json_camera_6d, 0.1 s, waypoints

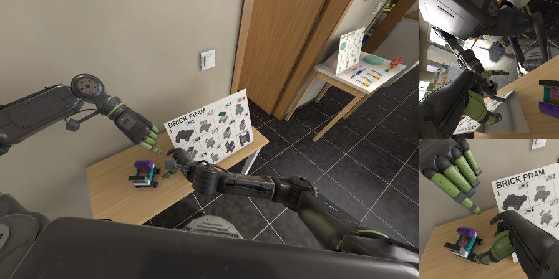R -164 97 539, -73 41 55, -1 -81 59, 57, tips 15 -2 125, 15 96 125, 6 43 74, -10 41 66, -22 39 59. L -203 15 492, 26 41 88, -70 -54 46, 49, tips 15 -3 124, 15 -90 125, 7 -44 74, -10 -40 66, -22 -39 60. Base. Camera 1424, 0 -59 -81
{"right": {"position": [-0.164, 0.097, 0.539], "rotation": [-0.681, -0.430, -0.593, -0.007, -0.806, 0.592], "gripper": 0.057, "thumb": [0.015, -0.002, 0.125], "index": [0.015, 0.096, 0.125], "middle": [0.006, 0.043, 0.074], "ring": [-0.010, 0.041, 0.066], "little": [-0.022, 0.039, 0.059]}, "left": {"position": [-0.203, 0.015, 0.492], "rotation": [-0.664, 0.733, -0.147, -0.702, -0.544, 0.460], "gripper": 0.049, "thumb": [0.015, -0.003, 0.124], "index": [0.015, -0.090, 0.125], "middle": [0.007, -0.044, 0.074], "ring": [-0.010, -0.040, 0.066], "little": [-0.022, -0.039, 0.060]}, "base": [0.000, 0.000, 0.000]}

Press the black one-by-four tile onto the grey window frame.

{"right": {"position": [-0.136, 0.076, 0.506], "rotation": [-0.687, -0.427, -0.588, -0.009, -0.803, 0.595], "gripper": 0.058, "thumb": [0.015, -0.002, 0.125], "index": [0.015, 0.096, 0.125], "middle": [0.006, 0.043, 0.074], "ring": [-0.010, 0.041, 0.065], "little": [-0.021, 0.039, 0.059]}, "left": {"position": [-0.167, -0.012, 0.461], "rotation": [-0.485, 0.851, -0.202, -0.844, -0.396, 0.361], "gripper": 0.048, "thumb": [0.015, -0.003, 0.124], "index": [0.015, -0.090, 0.125], "middle": [0.006, -0.043, 0.073], "ring": [-0.010, -0.040, 0.066], "little": [-0.021, -0.039, 0.060]}, "base": [0.000, 0.000, 0.000]}
